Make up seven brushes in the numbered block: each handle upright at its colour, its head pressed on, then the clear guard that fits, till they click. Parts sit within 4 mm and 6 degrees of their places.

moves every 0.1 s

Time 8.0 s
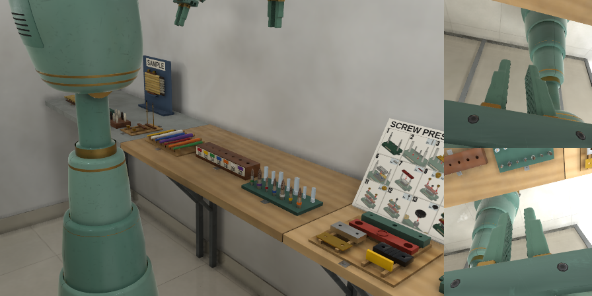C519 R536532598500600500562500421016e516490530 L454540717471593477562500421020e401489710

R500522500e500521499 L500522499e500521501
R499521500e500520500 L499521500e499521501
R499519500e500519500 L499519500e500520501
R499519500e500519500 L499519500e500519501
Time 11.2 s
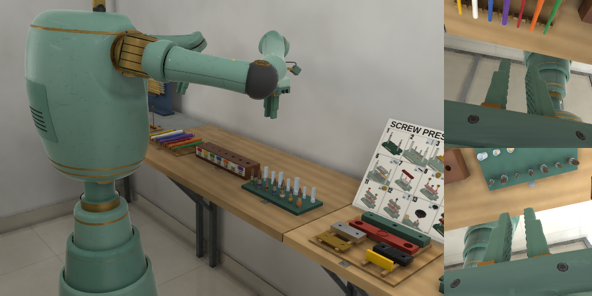C519 R536600598500600500562500421016e520557528 L454608717470593477562500421020e399556717

R500519499e503519500 L499519499e500519504
R500518500e503518500 L500517500e500518504
R500518500e503518500 L500518500e500518505
R499519500e503519500 L500519500e500519505
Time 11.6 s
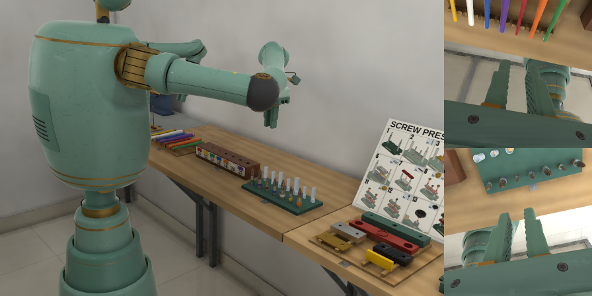C519 R536608598500600500562500421016e521564528 L454616717471593477562500421020e399564719

R499519500e503520500 L499519500e499519505
R500517499e503518500 L499517500e499518505
R500514499e504516500 L499514499e499516506
R499511499e504514500 L500511499e500513506
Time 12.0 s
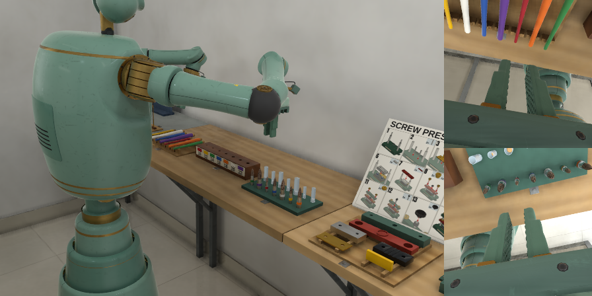C519 R536615598500600500562500421016e522572528 L454623717471593477562500421020e398572721

R499508500e503509501 L500508500
R499504500e501505500
hold
R499500499
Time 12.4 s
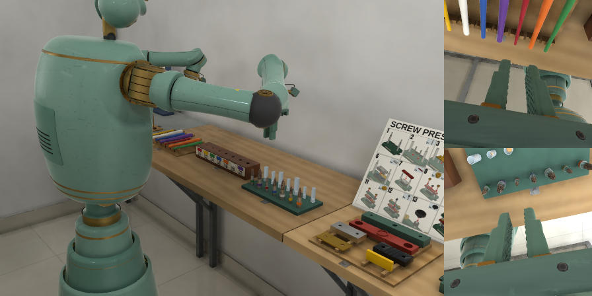C519 R536616598500600500562500421016e523575527 L454624717471593477562500421020e398574722

hold
hold
hold
R499506500 L499506499
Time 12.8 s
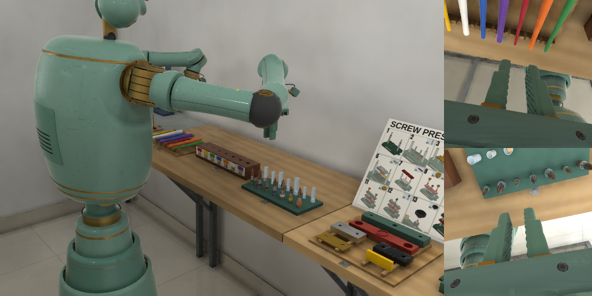C519 R536616598500600500562500421016e523575527 L454625717471593477562500421020e398574722

R499514501 L498514500
R500527501 L498527500
R499537501 L498537501
R499541501 L498541500
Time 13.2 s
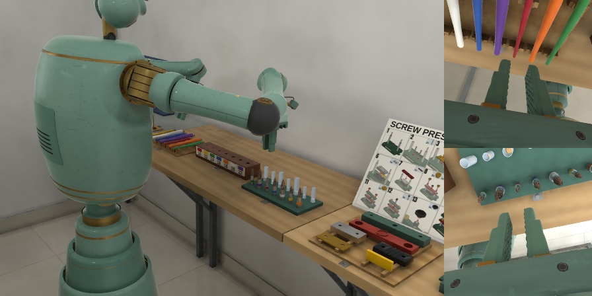C519 R536628598500600500562500421016e522580527 L454637717470592476562500421020e398581721

R499538500 L498537500
R499527500 L499527500
R499516500 L499517500
R500507500
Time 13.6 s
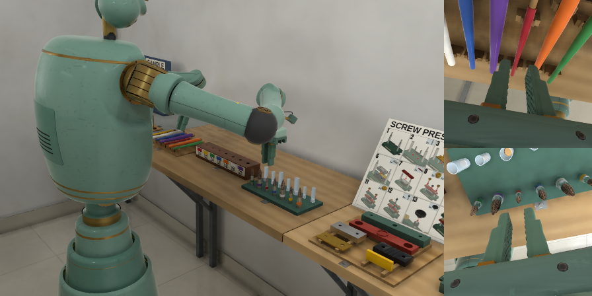C519 R536639598500600500562500421016e521586527 L453647717470593476562500421020e398588719

L499502500
hold
hold
R500506499 L500501499
R500514499500499500500 L499504498
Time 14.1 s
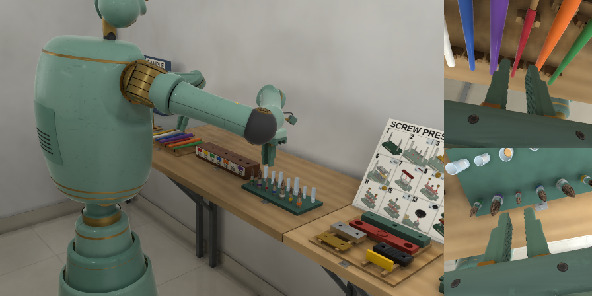C519 R536640598500600500562500421016e521586527 L453647717471593477562500421020e398589719

R499525499 L499513497501500500500
R499532500 L498522498
R499533499 L499527499
R500528499 L499527499
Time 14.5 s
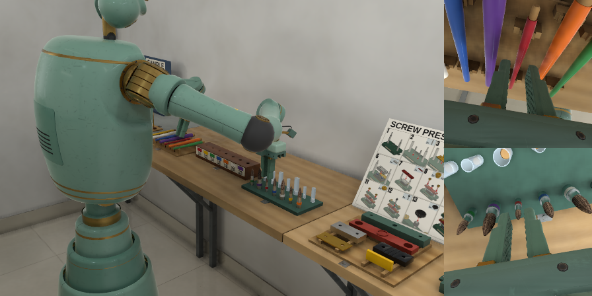C519 R536652598500600500562500422016e519592528 L453655717470593477562500421020e398593717

R500518500 L500520499
R499509500 L500511499
hold
hold
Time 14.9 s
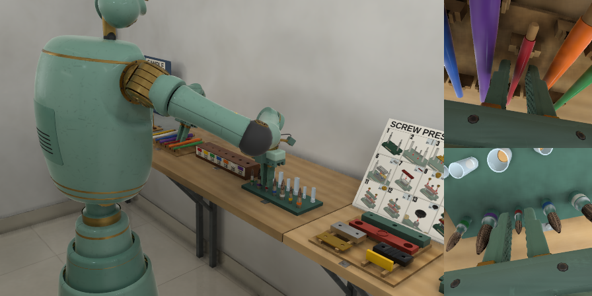C519 R536657598500600500562500422016e518594528 L453661716470593477562500421020e399597716

L499500500
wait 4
L499499500
hold
hold
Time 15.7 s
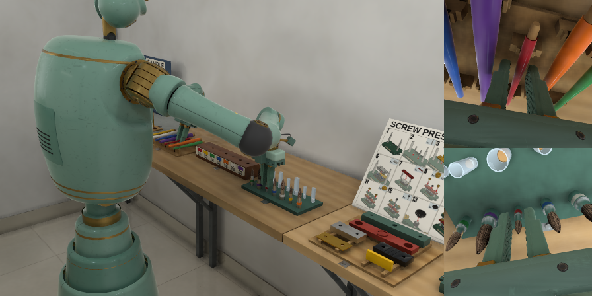C519 R536657598500600500562500422016e518594528 L453661716471593477562500421020e399597716

hold
R499499499500500500484 L500499500500500500480
hold
R500500500
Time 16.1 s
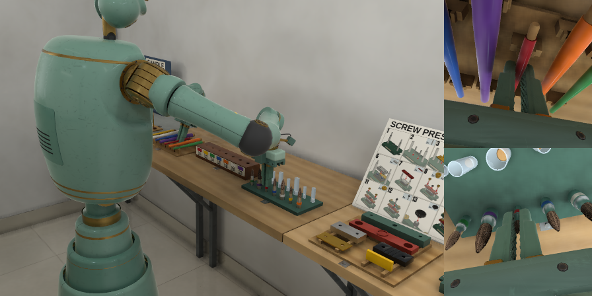C519 R536657598500600500562500422007e518594528 L453661717471593477562500421009e399596716

R500500500
R500497500 L500498499
R500492500 L500494499
R500482500 L500488499500499499500
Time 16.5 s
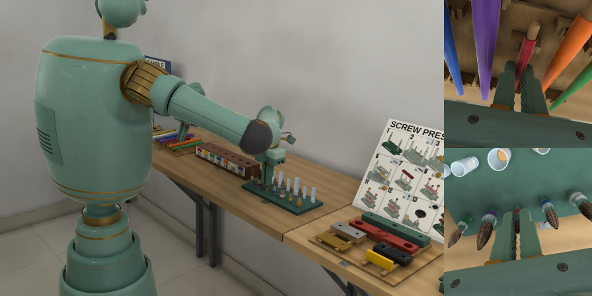C519 R536655598500600500562500422007e518594528 L453660716471593478562500421009e399596716

R499472500 L500482499501499498500
R499465500 L503478498505500494500
R499462500500500500500 L508476494510500489500
R497464506 L512476491514500482500
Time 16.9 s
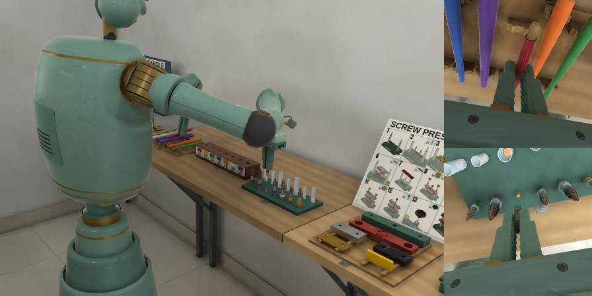C519 R536640598501600501562500422007e520588527 L455651715482598487562501422009e394592719

R493469515 L515475489518500477500
R487475527 L517476489520500475500
R483481538 L519475488520500474500
R480485545 L520476485520500474500
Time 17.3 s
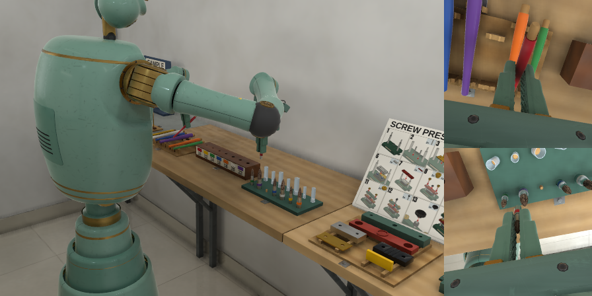C519 R530631611500600500562500422007e524584537 L463640710518597515563501422009e384592721

R478486547 L522480482521501474500
R477486547 L525484479521501473500
R478487547 L528487476521500473500
R478487548 L529488474521500473500
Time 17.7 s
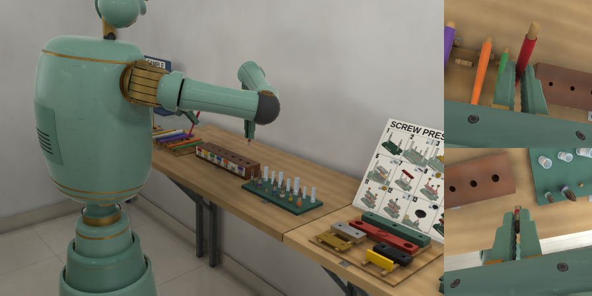C519 R521625631500600500562500422007e526581557 L473634701552575541562500422009e384599718

R478487548 L529488472522500473500
R478487546 L526490474520500475500
R479487544 L521494478516500480500
R483489537 L514498485512500486500
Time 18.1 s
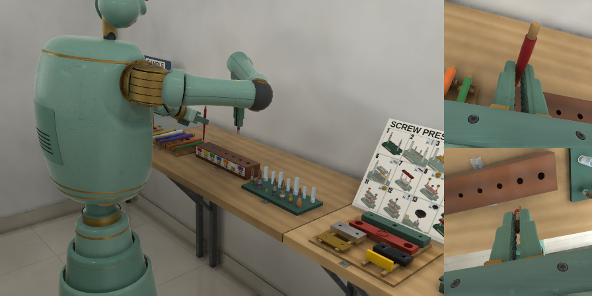C519 R512620650500600500562500422007e523577577 L483630691571543556562499422009e391610710

R488492527501500499500 L506501491507500492500
R493495515 L502502496
hold
hold
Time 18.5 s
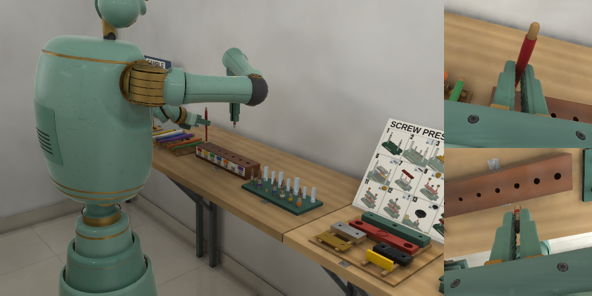C519 R510618656501600500562500422007e520575585 L484631689573537558562500422009e392613708

R500500499
hold
L499501500
L500504500
L500506500500501500500
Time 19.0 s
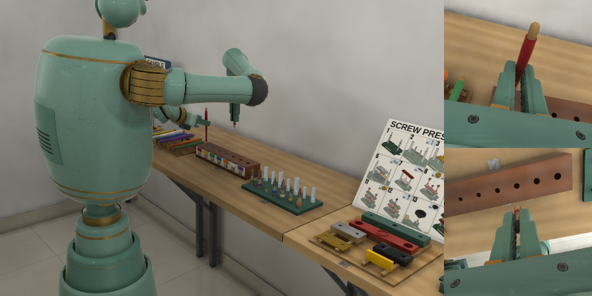C519 R510618656501600501562500422007e520575585 L484632689573537558562500422009e392613708

L500506499
L500505499
L500505499
L500505500
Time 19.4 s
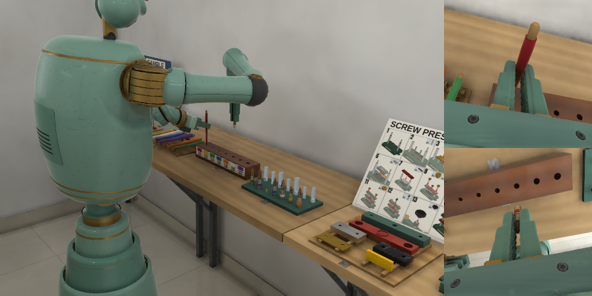C519 R510618655501600500562500422007e520575584 L485634689573537557562500421009e392613708

L500505500
L499506500
L499506499
L500505500
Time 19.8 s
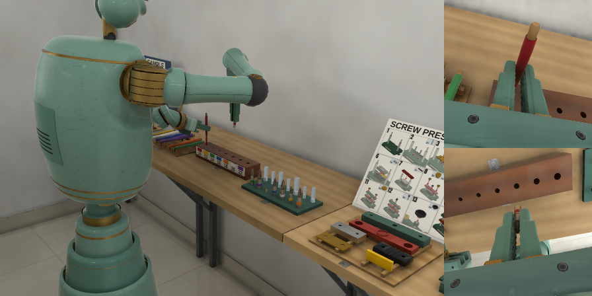C519 R510618655501600500562500422007e520575584 L484637689573537557562500421009e391614708

L500505500
L500505499
L499506499
L499506500
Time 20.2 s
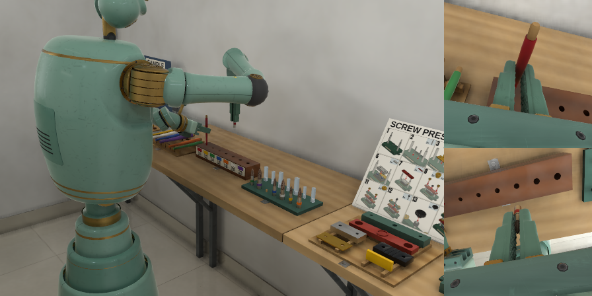C519 R510618655501600500562500422007e520575584 L485639689573537557562500421009e391614707

L499506500
L500505500
L500505499
L500505499
